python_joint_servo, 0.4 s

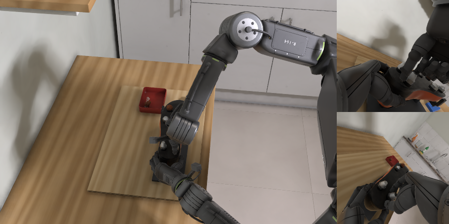R joints 115 -4 -137 85 105 -81 151, 517 -61 150, 0 0 -100, 22 -98 1, 12, tips 12 22 104, 14 56 105, 6 37 58, -8 34 52, -18 33 46. L joints 18 14 -34 94 60 -28 41, 531 -59 107, 0 -97 -25, -100 0 -1, 60, tips 12 -3 105, 18 -76 106, 4 -75 105, -10 -73 102, -23 -73 92. Torso joints 714. Base. Camera 408 816 1118, 10 -72 -68, -99 -14 0
right.servo_j([2.000, -0.070, -2.390, 1.486, 1.841, -1.415, 2.642])
right.gripper.move(0.012)
right.move_thumb(0.012, 0.022, 0.104)
right.move_index(0.014, 0.056, 0.105)
right.move_middle(0.006, 0.037, 0.058)
right.move_ring(-0.008, 0.034, 0.052)
right.move_little(-0.018, 0.033, 0.046)
left.servo_j([0.306, 0.240, -0.585, 1.635, 1.054, -0.493, 0.719])
left.gripper.move(0.060)
left.move_thumb(0.012, -0.003, 0.105)
left.move_index(0.018, -0.076, 0.106)
left.move_middle(0.004, -0.075, 0.105)
left.move_ring(-0.010, -0.073, 0.102)
left.move_little(-0.023, -0.073, 0.092)
torso.move(0.714)
base.move(0.000, 0.000, 0.000)

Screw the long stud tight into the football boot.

right.servo_j([2.002, -0.067, -2.391, 1.491, 1.842, -1.412, 2.639])
right.gripper.move(0.016)
right.move_thumb(0.012, 0.020, 0.104)
right.move_index(0.012, 0.060, 0.105)
right.move_middle(0.005, 0.037, 0.062)
right.move_ring(-0.008, 0.034, 0.055)
right.move_little(-0.018, 0.032, 0.049)
left.servo_j([0.315, 0.247, -0.587, 1.630, 1.071, -0.504, 0.716])
left.gripper.move(0.044)
left.move_thumb(0.016, -0.035, 0.100)
left.move_index(0.017, -0.060, 0.106)
left.move_middle(0.003, -0.067, 0.105)
left.move_ring(-0.010, -0.069, 0.102)
left.move_little(-0.024, -0.074, 0.092)
